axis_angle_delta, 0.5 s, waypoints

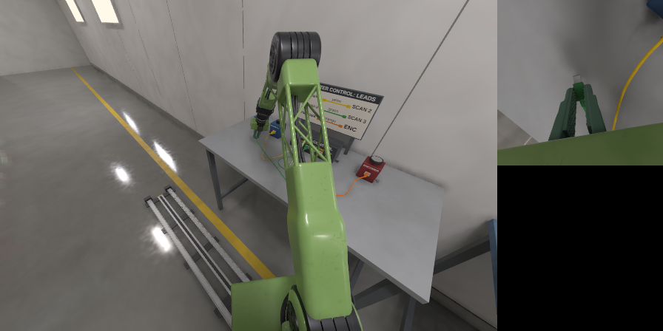R 987 19 51, 21 16 -96, 1 -99 -16, 15. Base. Head -7 41. Camera 23 184 654, 75 -9 -66, -12 -99 0

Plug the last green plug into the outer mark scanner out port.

position: 9.5 0.4 0.0; rotation: -0.36 -0.05 -0.93 32.7; gripper: 0.8
base: 0.0 0.0 0.0
